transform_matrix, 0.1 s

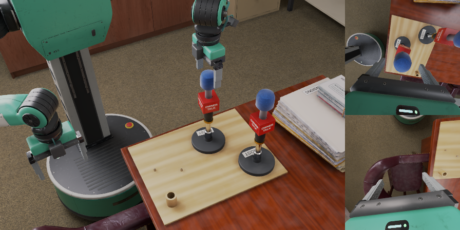R 651 -224 247, 0 0 -100, 0 100 0, 110. L 618 263 312, 0 0 -100, 100 -8 0, 96. Camera 1372 -248 1036, -64 32 -70, 50 86 -6
right matrix: -1.000 0.000 0.004 0.651 0.000 1.000 0.002 -0.224 -0.004 0.002 -1.000 0.247; gripper: 0.110
left matrix: 0.083 0.997 0.001 0.618 0.997 -0.083 0.003 0.263 0.003 0.001 -1.000 0.312; gripper: 0.096

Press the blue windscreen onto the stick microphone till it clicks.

right matrix: -1.000 0.000 0.004 0.651 0.000 1.000 0.003 -0.225 -0.004 0.003 -1.000 0.247
left matrix: 0.083 0.997 0.000 0.618 0.997 -0.083 0.003 0.263 0.003 0.000 -1.000 0.360
